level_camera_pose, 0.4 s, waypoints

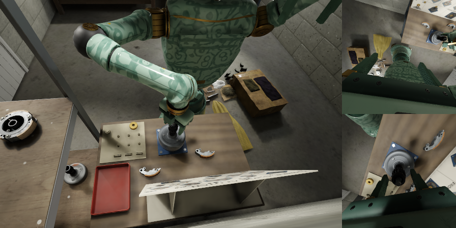R 42 544 312, -1 100 1, 75 1 -66, 60. L 365 205 461, 0 100 -3, -99 -1 -14, 110. Base. Camera 1527, 5 83 56, 100 -6 0
R511636328499600501575501434060 L591551365500600497401499486110 B500500500

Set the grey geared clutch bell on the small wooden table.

R511637328499600500575501434060
